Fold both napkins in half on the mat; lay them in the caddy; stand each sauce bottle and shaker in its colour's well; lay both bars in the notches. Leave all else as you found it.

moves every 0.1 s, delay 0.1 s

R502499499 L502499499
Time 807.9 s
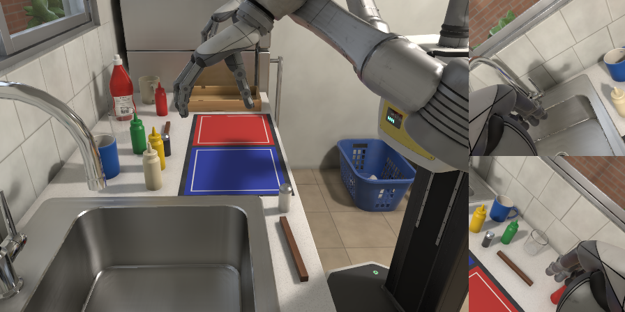C528 R494554538500600500404500473104t509490633i525612635m507613635r489613631e594494592 L493553406500600500596500527104t509510633i525388635m506387635r489387631e569534345

R502498499 L502498499
R502494500e497496499 L501495499e499497501
R502489500e497490499 L501490499e499492501
R502486500e497485499 L502486500e499487500
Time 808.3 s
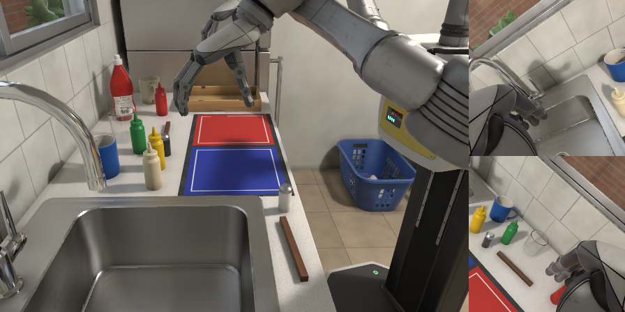C528 R494553538500600500404500473104t509490633i525612635m507613635r489613631e594493592 L493552406500600500596500527104t509510633i525388635m506387635r489387631e569533345

R502482499e497482499 L502483499e499484500
R502478499e497481500 L502479499e499481501
R501475499e497480500 L502475499e499478501
R501474500e497479499 L501474499e499478502
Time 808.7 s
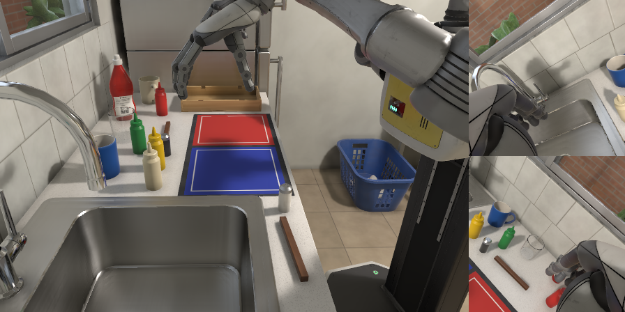C528 R494545538500600500404500473104t509490633i525612635m507613635r489613631e594486592 L493543406500600500596500527104t509510633i525388635m506387635r489387631e569526345

R502476500e498480499 L501475499e499479501
R502479499e497481500 L502479500e499481501
R502480499e497480500 L502481499e499482500
R502478499e497479499 L501478499e499480500
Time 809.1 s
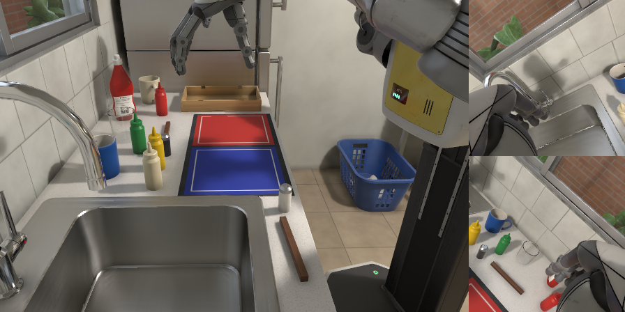C528 R494535538500600500404500473104t509490633i525612635m507613635r489613631e594477592 L493533406500600500596500527104t509510633i525388635m506387635r489387631e569516346

R502478499e498479499 L501478499e499480501
R502480500e497480499 L502480499e499482500
R502479500e497480499 L502480499e499481500
R502479499e497480499 L502479499e499481500
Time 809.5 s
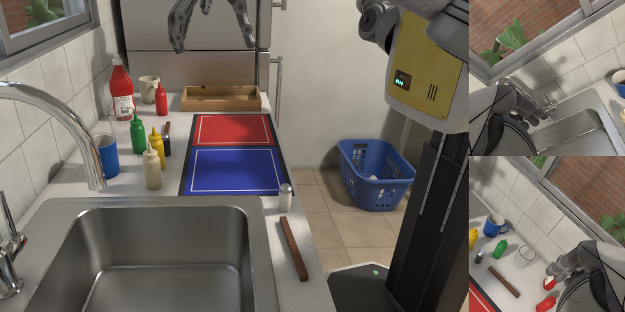C528 R494526538500600500404500473104t509490633i525612635m507613635r489613631e594468592 L493524406500600500596500527104t509510633i525388635m506387635r489387631e569507346

R502480499e497480499 L502480499e499482500
R502479499e497480499 L502479499e499481501
R502479499e497480499 L501479499e499481501
R502480500e497480499 L501480499e499481500
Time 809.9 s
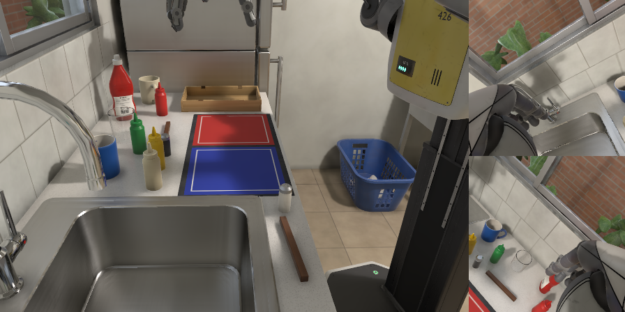C528 R494517538500600500404500473104t509490633i525612635m507613635r489613631e594459592 L493515406500600500596500527104t509510633i525388635m506387635r489387631e569498346

R502479500e497480500 L502480500e499481500
R502478499e497479500 L502478499e499480500
R502478499e497478499 L502478499e499480500
R502479499e497479499 L502479499e499480500
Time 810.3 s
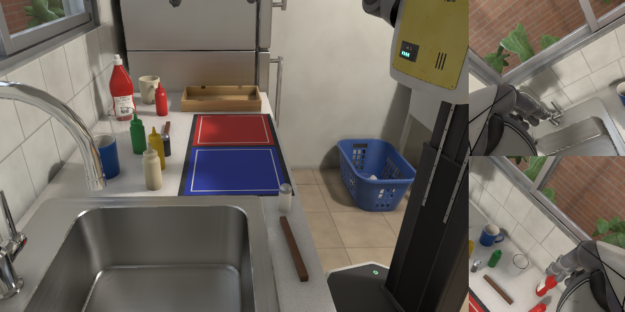C528 R494508538500600500404500473104t509490633i525612635m507613635r489613631e594450592 L493506406500600500596500527104t509510633i525388635m506387635r489387631e569489346

R502478499e497480499 L502478499e499480501
R502478500e497480499 L502479499e499481501
R502479500e497480499 L502480499e499482501
R502480499e497480499 L502480499e499482500
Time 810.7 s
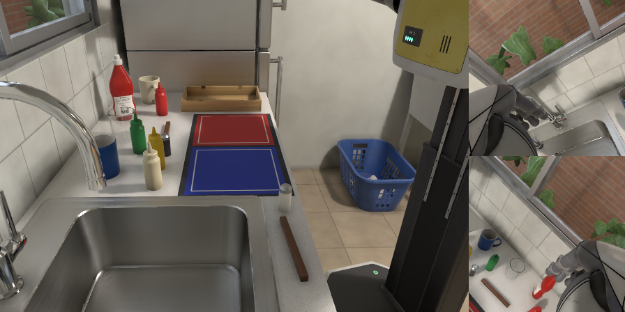C528 R494499538500600500404500473104t509490633i525612635m507613635r489613631e594441592 L493498406500600500596500527104t509510633i525388635m506387635r489387631e569480346

R502479499e497480499 L502479499e499481501
R502479499e497480499 L502480499e499481501
R503481499e497480500 L501482499e499482500
R503485499e496479499 L501485499e499484499
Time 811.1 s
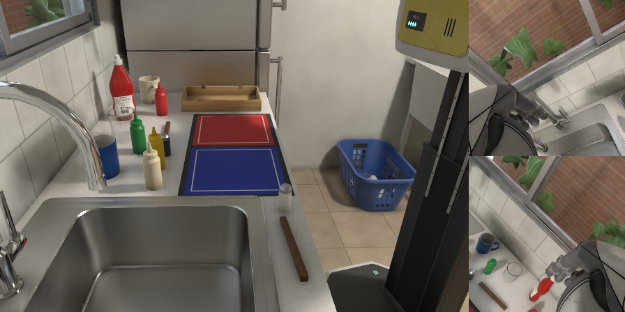C528 R494490538500600500404500473104t509490633i525612635m507613635r489613631e594432592 L493489406500600500596500527104t509510633i525388635m506387635r489387631e569472346

R502489500e496484499 L502489499e499488500
R501493500e497492499 L502493499
R502496499e497499499
hold
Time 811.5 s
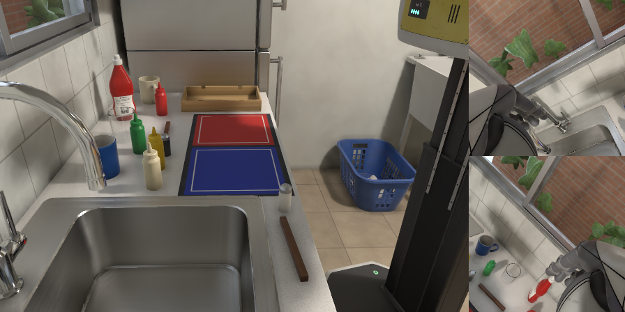C528 R494487538500600500404500473104t509490633i525612635m507613635r489613631e594426592 L493485406500600500596500527104t509510633i525388635m506387635r489387631e569466345

hold
hold
R500509504497501499500t500501500i500499500m500499500r500499500e491514512 L502509499500498501500t500499500i500501500m500501500r500501500
R498522508494501497500t501504501i500496501m500495500r500496500e485527523 L501521497500497501500t501496501i500504501m500505500r500505500
R496534509491501495500t501506500i500494500r500495500 L499533495501495502500t501494500i500506500r500505500
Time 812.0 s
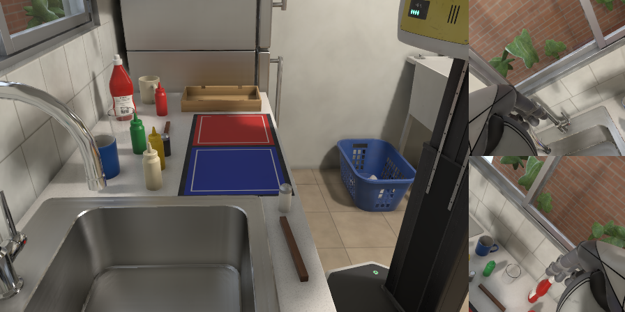C528 R493488539501600498404500474104t509490633i525612635m507612635r489613631e593428594 L493487406500600500596500528104t509510633i525388635m506388635r489387631e569467345

R496541507490500493500t501506500i500495500m500495500r500495500 L498541492503492503500t501494500i500506500m500505500r500505500
R499547501490499492500t501504500i500496500m500495500r500495500 L500547485506490504500t501496500i500504500m500505500r500505500
R501549493489499492500t500501500i500499500m500499500r500495500 L501548479508491505500t500496501m500502500r500505500
R505549485490498492500t500510501i500494501m500498500r500497500 L502546473510492507500t500484501i500509501m500505500r500503500
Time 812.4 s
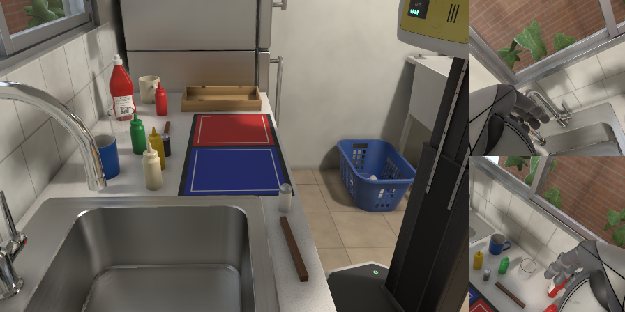C528 R491506541511598483404507473092t510498634i525605635m506606635r489606631e586441602 L492504402495600504592503539091t510502634i525396635m506394635r489394631e571478340

R507547480492496492500t500502500i500499500 L503543468511492509500t500499500i500499500m500501500
R510544475493494493500t500504500i500499500m500498500 L505540464512494510500t500492500i500504500m500504500e540536472
R512540470493493493500t499496499i500501499 L506538462511497511500t499507499i500497499m500499500e547532472
R516534462495491493500m500499500 L510534458510500511500
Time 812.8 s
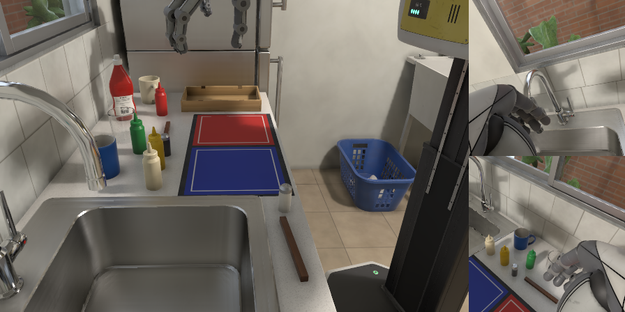C528 R494527532525593472407515466085t511502634i525602636m506604635r489603631e575471612 L492524390482597519587507549081t511495635i525399636m506398635r489397631e585495329

R518529457496489494500 L515531455509503512500m500499500
R520522454498488496500t500499500 L522528455507505512500
R521515453499488498500 L529524459505507511500
R521506452500487502500 L536521465503510509500
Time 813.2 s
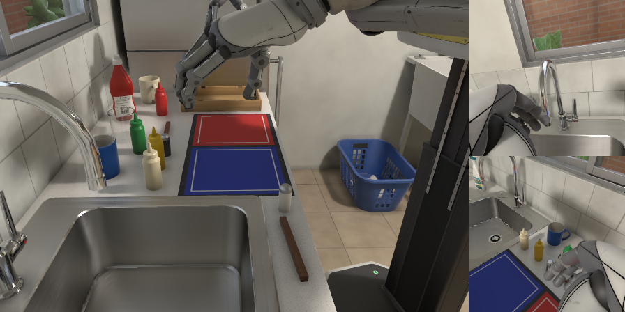C528 R502541515538588471415521451087t510499633i525602635m506603635r489603631e563496609 L497538372467589531587515548087t510500634i525397635m506397635r489397631e611506318

R520497452502488505500 L541520471502512507500
R510487457503493510500 L544520477500512505500
R498481462502500513500 L545521481499511503500
R487486466500508511500 L544523486497511500500
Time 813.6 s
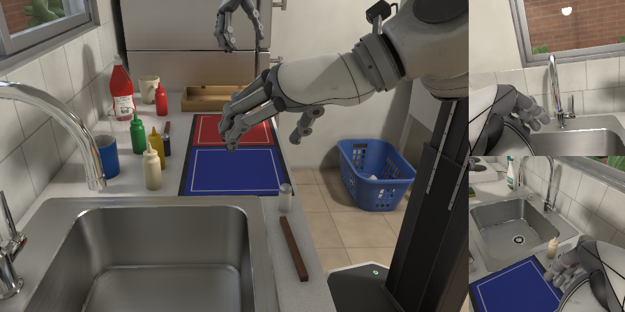C528 R508540494535592480423516439087t510499634i525602635m506603635r489603631e549507600 L514547359464585539591524533087t510500634i525397635m506397635r489397631e638503314

R480495467498513508500 L543525489495510498500
R479507463497513504500 L541528491494509497500
R483515458497511501500 L540532493492507496500
R489520454498508500500 L537535492490505496500
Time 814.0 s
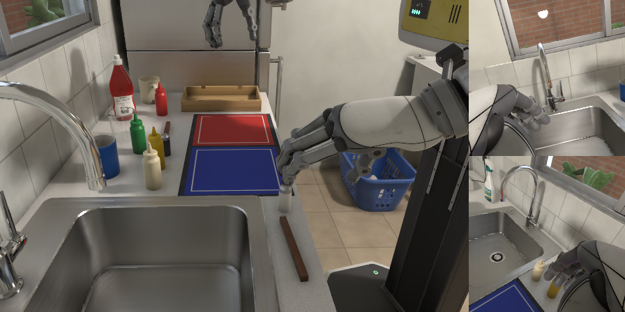C528 R500538478520595475413506451087t510499634i525602635m506603635r489603631e537516586 L533559354471588538595524517087t510500634i525397635m506397635r489397631e653496315

R495522453499505500500 L534537491488503496500e516506503
R500523452500503501500 L532538490485500496500e513511503
R504523453 L529536489484497497500e513517504
R507524454501500502500 L524530489486496498500e512517504
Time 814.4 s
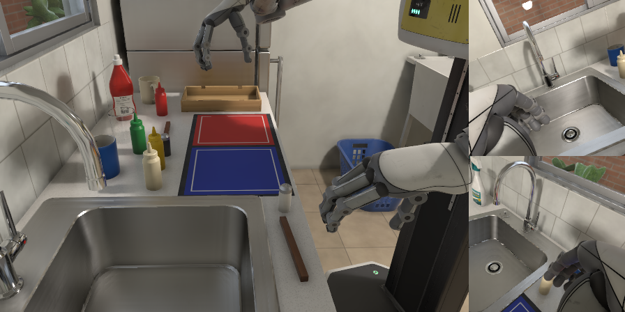C528 R497547456518594472409505458087t510499634i525602635m506603635r489603631e527528565 L548575350477595521597521509087t510500634i525397635m506397635r489397631e662499316

R509524454502499503500 L520523489487495498500e510515504
R513524455502497504500 L516517491489495499500
R515524456501497504500 L511511494492497499500
R518525457502496505500 L507505497496498499500
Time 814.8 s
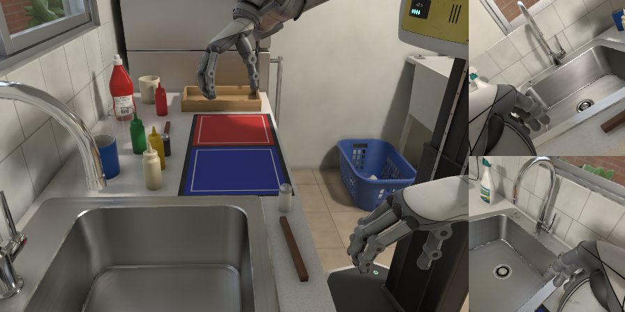C528 R501557435515596475410503456087t510499634i525602635m506603635r489603631e523536544 L557587344479598501597521512087t510500634i525397635m506397635r489397631e668506318

R521525458502495506500
R524525459502494507500
R526525460502493507500e506512462
R528525462502492508500e507510463
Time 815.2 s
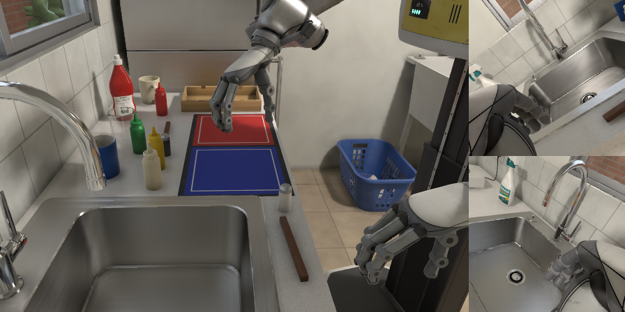C528 R510568416508598479413497450087t510499634i525602635m506603635r489603631e525543526 L559588342480598498597520513087t510500634i525397635m506397635r489397631e668507319

R530525464502492509500e509510465
R531524467502491509500
R529522470502491508500
R526519477501492507500
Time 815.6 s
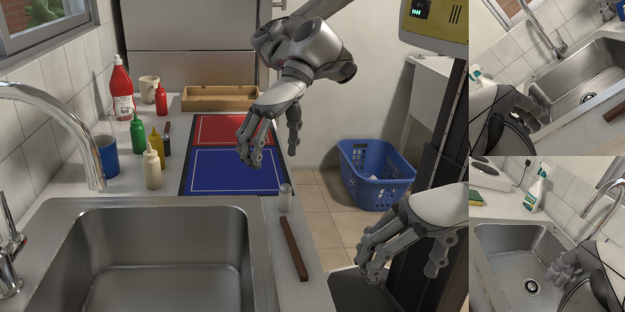C528 R522579399498599484422488439087t510499634i525602635m506603635r489603631e529547510 L559588342480598498597520513087t510500634i525397635m506397635r489397631e668507319

R523516482501493507500
R521514485501493507500
R520513486500493506500e506502485
R513508491e503501490
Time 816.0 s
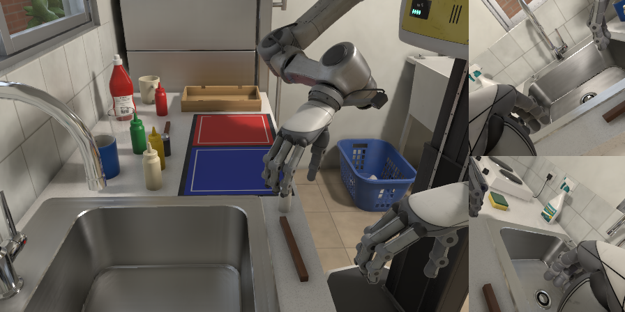C528 R532586390488598485431482430087t510499634i525602635m506603635r489603631e533551501 L559588342480598498597520513087t510500634i525397635m506397635r489397631e668507319

R504502498500499501500e501500496
hold
hold
hold
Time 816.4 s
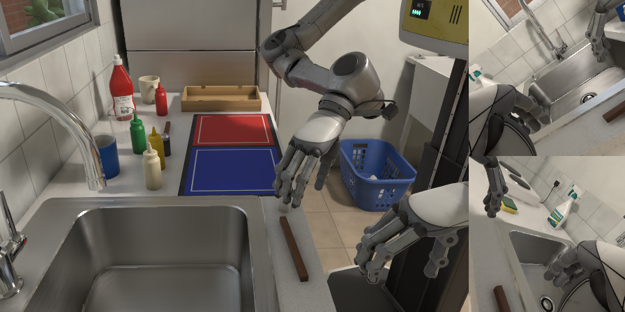C528 R535588387486598485434479428087t510499634i525602635m506603635r489603631e534551499 L559588342480598498597520513087t510500634i525397635m506397635r489397631e668507319

hold
R502498502
L502498502
hold
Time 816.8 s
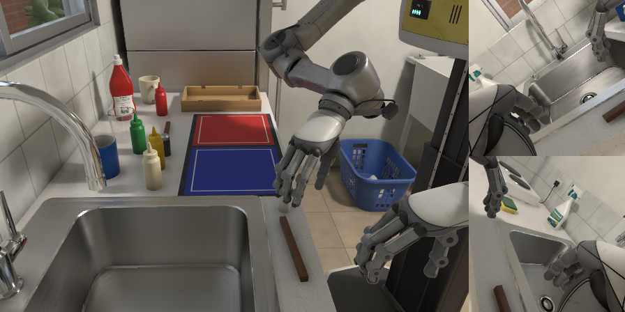C528 R535588387486598485434480428087t510499634i525602635m506603635r489603631e534551499 L559588342480598498597520513087t510500634i525397635m506397635r489397631e668507319

hold
hold
B499498496
B496491485
B491481471
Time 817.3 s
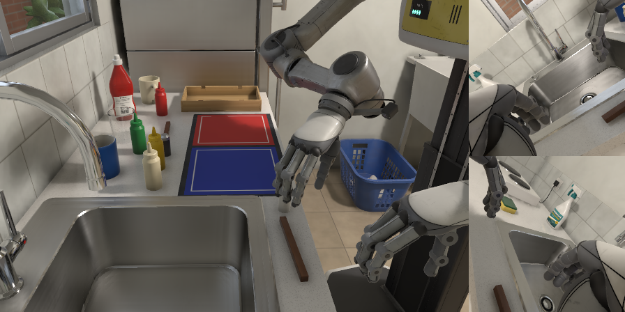C528 R535588388486598485433480428087t510499634i525602635m506603635r489603631e534551500 L559588343480598498597520513087t510500634i525397635m506397635r489397631e668507319

B486471457
B482464445
B479459436
B477456431
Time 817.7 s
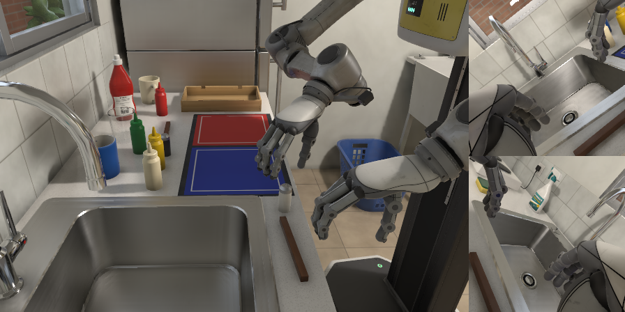C528 R528588415484598487425480437087t510499634i525602635m506603635r489603631e541551526 L546588367480598500598520501087t510500634i525397635m506397635r489397631e651507330

B477456430
B478459434
B480463441
R501499499 B484469451
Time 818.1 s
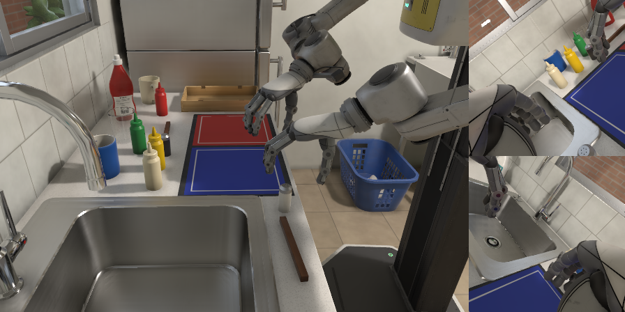C528 R524588461482598490414480454087t510499634i525602635m506603635r489603631e560551566 L532588411480598504596520480087t510500634i525397635m506397635r489397631e627507351

B489477464
B494487480
hold
hold
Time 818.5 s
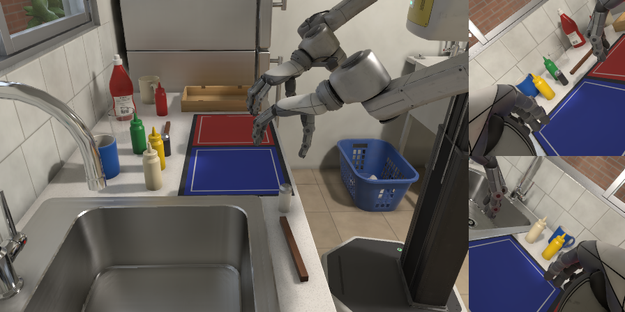C528 R526588486481598492409479464087t510499634i525602635m506603635r489603631e573551586 L528588435481598506593520470087t510500634i525397635m506397635r489397631e616507365

hold
hold
hold
hold
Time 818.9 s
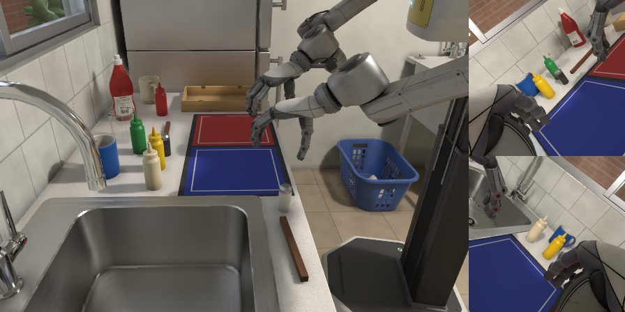C528 R525588484481598493409480464087t510499634i525602635m506603635r489603631e573551586 L527589434481598507593520470087t510500634i525397635m506397635r489397631e616507365

hold
hold
hold
hold
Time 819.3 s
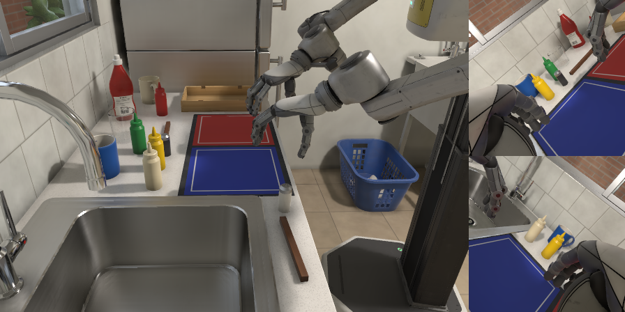C528 R526588485481598493409480464087t510499634i525602635m506603635r489603631e573551586 L528588435481598507593520470087t510500634i525397635m506397635r489397631e616507365

R504506503499500503500 L504506501501500504500
R507514505497500507500 L507513500502500507500
R510521505496500510500 L510520498503500510500
R512525505495500512500 L512525497504500512500
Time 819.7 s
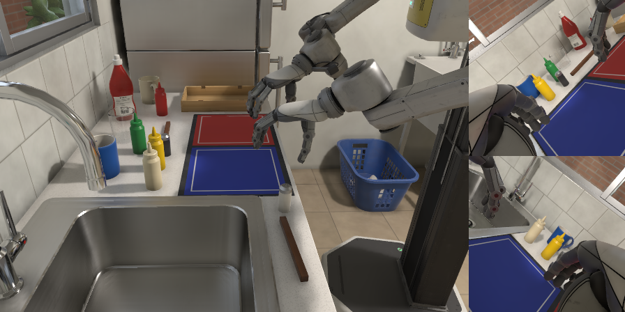C528 R526591486476597491410475464087t510499634i525602635m506603635r489603631e576554588 L528591434476597508592525470087t510500634i525397635m506397635r489397631e621513366

R512527505495500513500e523521509 L513528497505500513500
R511528506495500513500e523519508 L512528497505500514500
R511529506495499513500e524520506 L511528496504500513500
R511529506495499512500e524519504 L511529496504499513500
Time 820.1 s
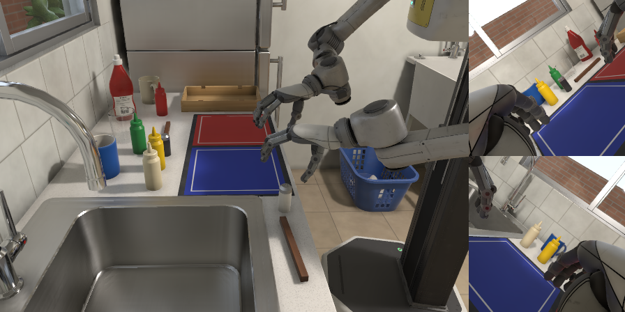C528 R530602487459590484417456467087t510499634i525602635m506603635r489603631e586563591 L532602433458590515585545472087t510500634i525397635m506397635r489397631e646542377

R511528506495500512500e521516501 L511529497504499513500
R510527505495500511500 L510528497504499511500
R504525503496499508500 L504525498503500508500
R497522502498499504500 L497522499501500505500
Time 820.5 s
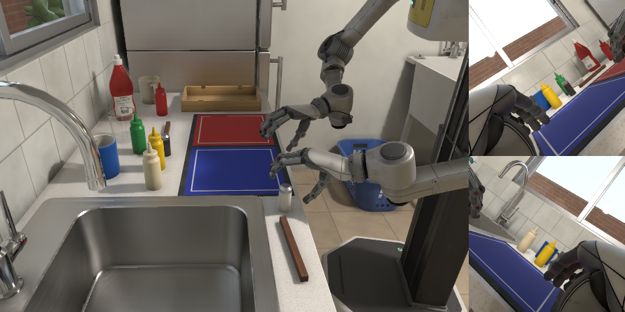C528 R534614489443579478426439470087t510499634i525602635m506603635r489603631e595570592 L536614431442579519575561475087t510500634i525397635m506397635r489397631e666571413

R495517500499500502500 L494517500
R496512500 L495512500
R498509501 L499508501
R500506502 L501506501
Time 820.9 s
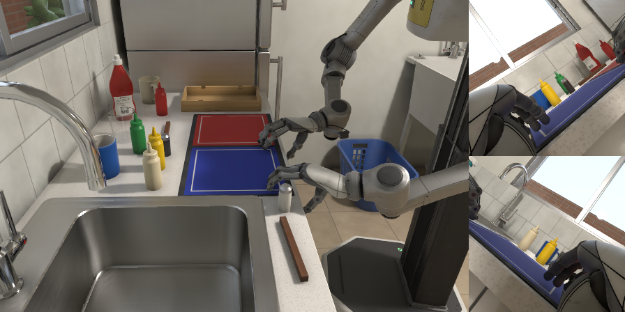C528 R532622489440576476429435471087t510499634i525602635m506603635r489603631e597572590 L534622431439576520573564476087t510500634i525397635m506397635r489397631e663577424

R501503501 L501503501
hold
Ri500499501
Rm500498500 Li500502501
